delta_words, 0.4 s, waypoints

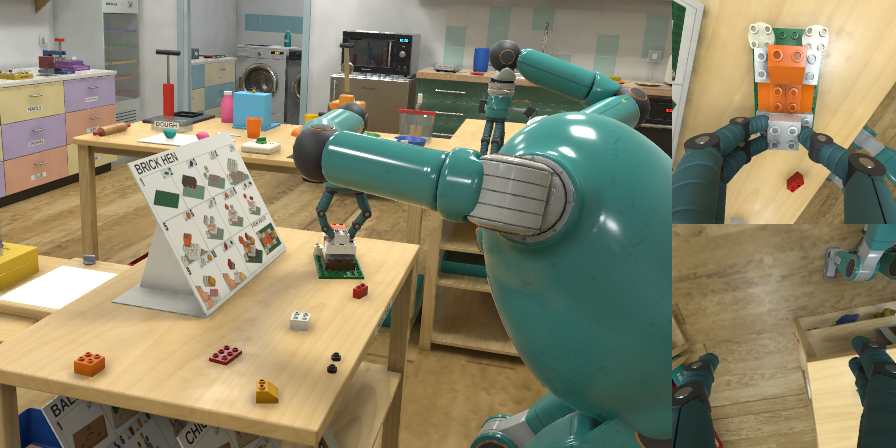R 388 307 1705, -1 100 0, -39 -1 -92, 126, tips 0 -75 146, 12 74 147, -12 74 147. L 34 440 1481, -3 100 0, 100 2 10, 26, tips 0 21 145, 12 -21 146, -12 -21 146. Base. Camera 1251, 1 28 96, 100 -5 0

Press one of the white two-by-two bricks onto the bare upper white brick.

R right 0 tipaway 0 L right 1 down 9 tipaway 0 close 15t500477491i500518493m500517494 B500500500
